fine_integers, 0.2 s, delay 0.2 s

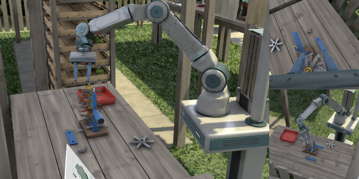R 639 -131 257, 12 54 -83, 98 -22 0, 46. Camera 668 1321 791, -17 -91 -38, -98 18 1
63870,-13123,25657,-21142,-16907,-6404,4568

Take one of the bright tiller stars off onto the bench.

59726,-18956,23662,-21033,-14795,-8499,4568
